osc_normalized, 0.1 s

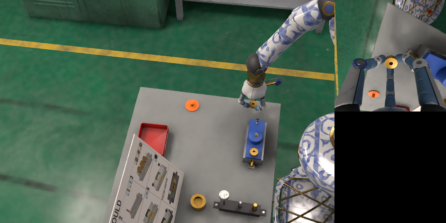R 404 -166 54, -1 0 -100, 13 99 0, 23, tips 0 -20 146, 19 11 147, -15 9 146. Base. Camera 417 793 1558, 17 -50 -85, -98 -19 -9

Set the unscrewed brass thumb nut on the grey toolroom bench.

[-0.001, 0.000, -0.047, 0.012, 0.000, -0.225, 0.89, 0.000, 0.000, 0.000, 0.000, 0.000, 0.000, 0.000, 0.000, 0.000, 0.000, 0.000, 0.000]
